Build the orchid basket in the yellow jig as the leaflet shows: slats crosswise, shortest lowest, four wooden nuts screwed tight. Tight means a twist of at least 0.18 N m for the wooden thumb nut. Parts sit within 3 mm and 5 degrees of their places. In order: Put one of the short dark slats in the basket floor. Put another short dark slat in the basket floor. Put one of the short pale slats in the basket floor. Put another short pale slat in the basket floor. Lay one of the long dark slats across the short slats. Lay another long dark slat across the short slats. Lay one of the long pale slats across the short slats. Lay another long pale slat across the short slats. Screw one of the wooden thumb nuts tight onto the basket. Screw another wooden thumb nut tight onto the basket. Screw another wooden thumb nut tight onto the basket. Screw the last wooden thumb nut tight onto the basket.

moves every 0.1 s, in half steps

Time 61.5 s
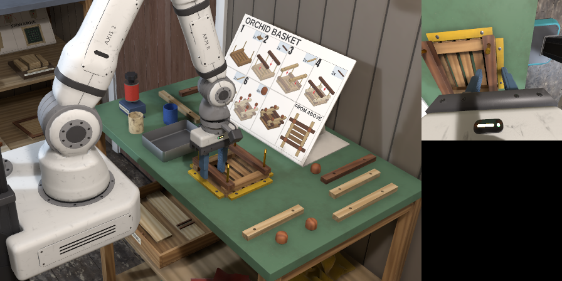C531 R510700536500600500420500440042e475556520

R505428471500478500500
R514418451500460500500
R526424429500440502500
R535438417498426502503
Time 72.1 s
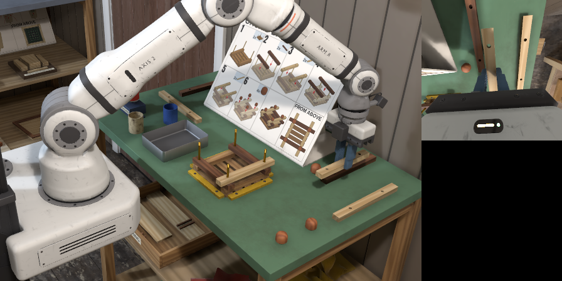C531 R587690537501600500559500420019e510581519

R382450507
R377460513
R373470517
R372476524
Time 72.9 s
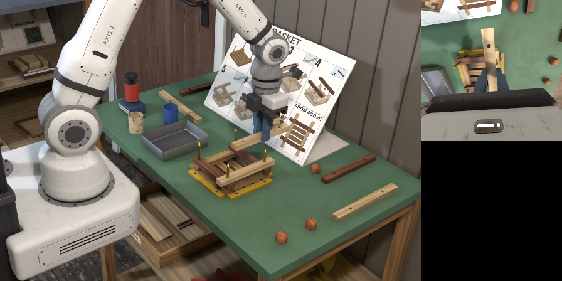C531 R536679546500600500559500419019e474555519

R388508552
R402512551
R429518540
R456520526
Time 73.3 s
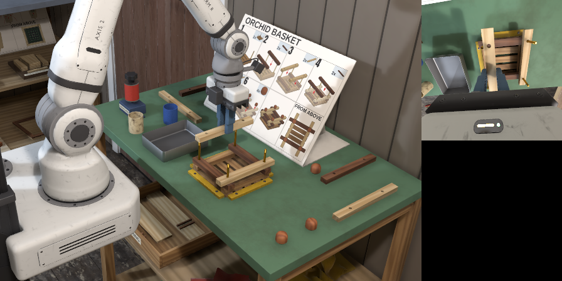C531 R516681555500600500559500419019e465552521

R479514514
hold
hold
hold
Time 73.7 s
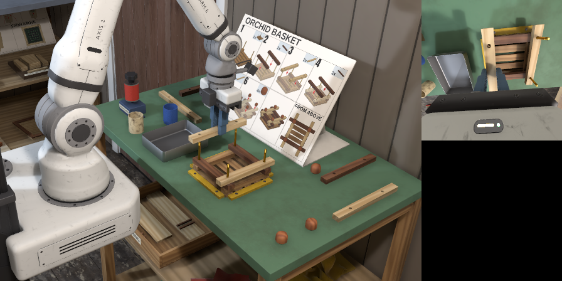C531 R513683557500600500559500419019e464552523

R500504500
R498506498
R498512498
R500516498
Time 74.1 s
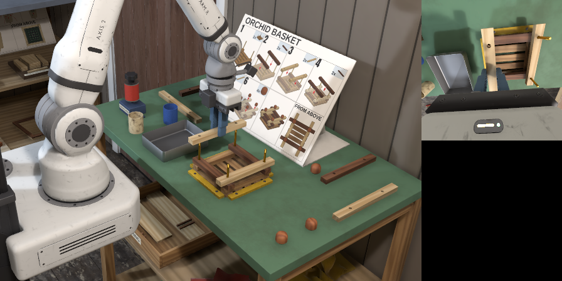C531 R513684557500600500559500419019e465553523

R500526500
R500536500
R500544500
R500546500
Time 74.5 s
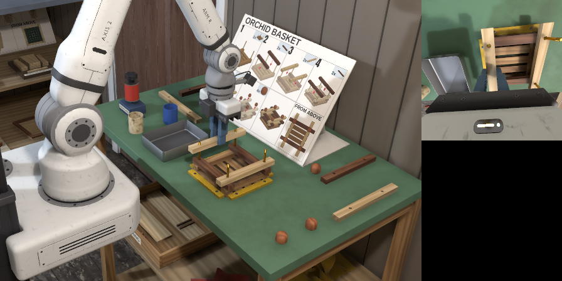C531 R513691557500600500559500419019e470555527

R500540500
R500530500
R500516500
hold
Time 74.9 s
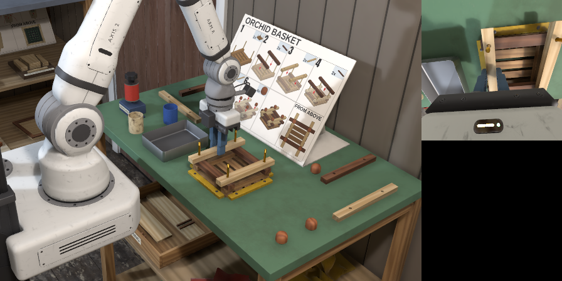C531 R513698557500600500559500419019e475558530

hold
R500502500500498500523
hold
hold
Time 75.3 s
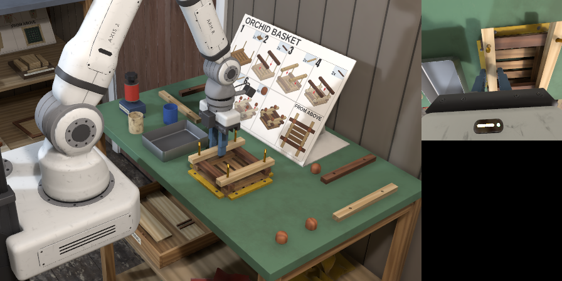C531 R513698557500600500560500420029e475558530

hold
hold
hold
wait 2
R500482500
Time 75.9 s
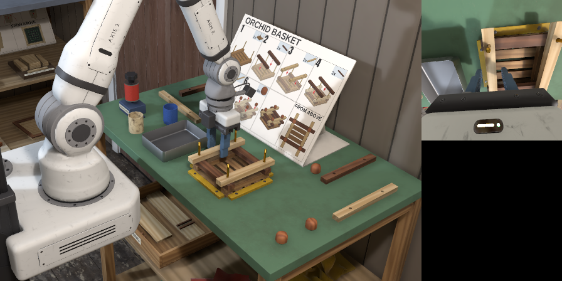C531 R513698557500600500560500420042e475558530

R496466504
R484460524
R468468547
R453476577
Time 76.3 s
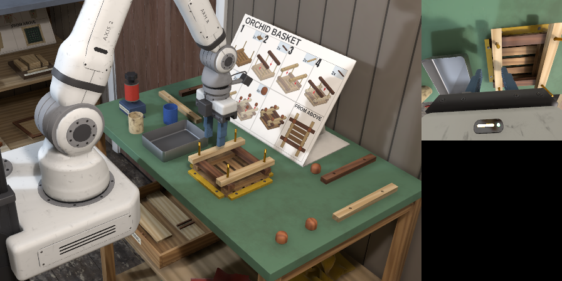C531 R510691561500600500560500420042e469555529

R442480598500502500500
R442484612
R446488617
R455492623
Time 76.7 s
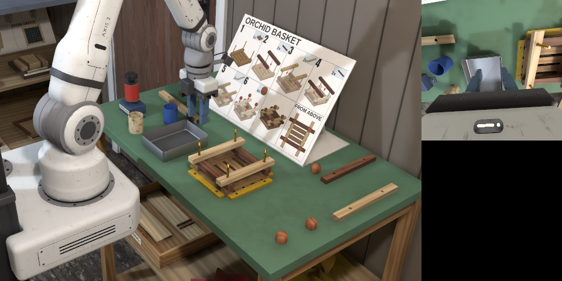C531 R498688583500600500559500419042e462556537

R461496626
R471498629
R482500630
R494502631
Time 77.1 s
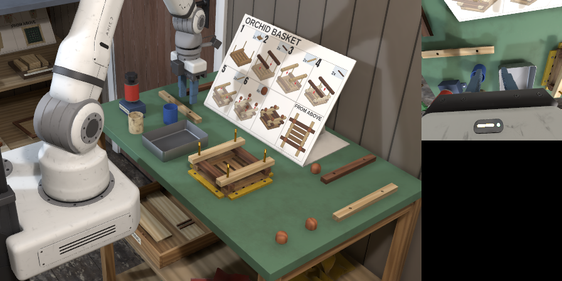C531 R492687606500600499559500419042e461562551

R504506630
R514508629
R522510629
R531512626
